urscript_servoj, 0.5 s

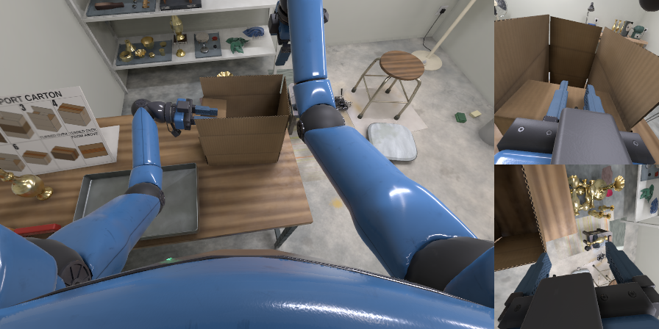R joints -9 58 70 3 -107 -88, 749 -97 360, 34 10 -94, 93 13 35, 94. L joints 13 28 66 82 -102 -88, 594 112 214, 2 -99 -15, -100 -2 0, 30. Torso joints 729. Base. Head 0 62. Camera 94 0 806, 47 0 -88, 0 -100 0
servoj([-0.1604, 1.0181, 1.2132, 0.0478, -1.8736, -1.5367]) # right
rq_move(0) # right
servoj([0.2250, 0.4917, 1.1523, 1.4343, -1.7861, -1.5301]) # left
rq_move(174) # left
set_torso([0.729])
set_base([0.000, 0.000, 0.0000])
set_head([-0.0011, 1.0807])

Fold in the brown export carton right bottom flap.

servoj([0.1540, 0.8684, 1.2756, 0.7110, -1.8343, -1.8914]) # right
servoj([0.2278, 0.4940, 1.1418, 1.4282, -1.7874, -1.5385]) # left
set_base([0.000, 0.000, -0.0005])
